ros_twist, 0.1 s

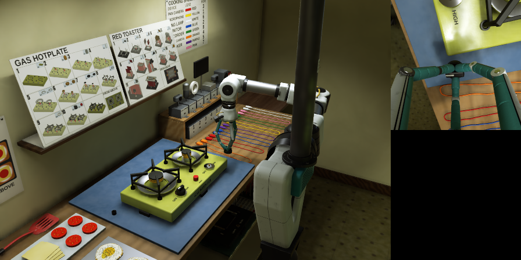R 427 -464 113, 0 0 -100, 74 -67 0, 9, tips 0 -10 198, 6 1 199, -14 8 200. Base. Camera -215 832 914, 48 -76 -44, -85 -53 -1

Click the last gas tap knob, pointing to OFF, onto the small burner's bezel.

twist: {linear: {x: 0.027, y: 0.183, z: 0.001}, angular: {x: -0.06, y: 0.04, z: -1.85}}
gripper: {position: 0.000}
thumb: {thumb_x: 0.000, thumb_y: 0.000, thumb_z: 0.000}
index: {index_x: 0.000, index_y: 0.000, index_z: 0.000}
middle: {middle_x: 0.000, middle_y: 0.000, middle_z: 0.000}
cmd_vel: {linear: {x: 0.000, y: 0.000}, angular: {z: 0.00}}
